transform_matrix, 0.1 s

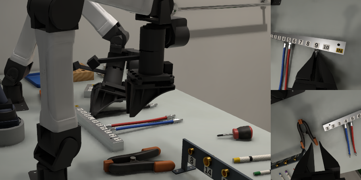R 266 -209 919, -2 0 -100, 7 100 0, 21. L 257 69 821, -33 -44 -84, -11 90 -43, 10. Camera -97 -1124 1278, 36 88 -30, 93 -37 2
right matrix: -0.997 0.071 -0.023 0.266 0.071 0.997 0.001 -0.209 0.023 -0.001 -1.000 0.919; gripper: 0.021
left matrix: -0.938 -0.111 -0.329 0.257 0.048 0.897 -0.440 0.069 0.344 -0.428 -0.836 0.821; gripper: 0.010

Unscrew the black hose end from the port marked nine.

right matrix: -0.997 0.070 -0.022 0.266 0.070 0.998 0.001 -0.209 0.022 -0.001 -1.000 0.919
left matrix: -0.919 -0.123 -0.376 0.258 -0.091 0.991 -0.102 0.067 0.385 -0.059 -0.921 0.821; gripper: 0.000
